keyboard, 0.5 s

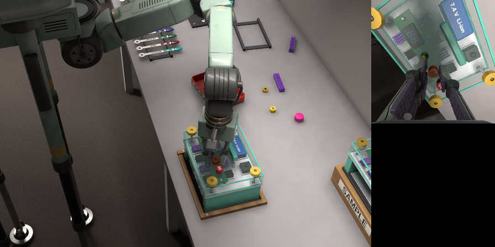R 77 1013 836, 0 100 0, 97 0 -24, 20. Base. Camera 1135, 0 73 68, 100 0 0

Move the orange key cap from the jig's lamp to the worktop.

> x10
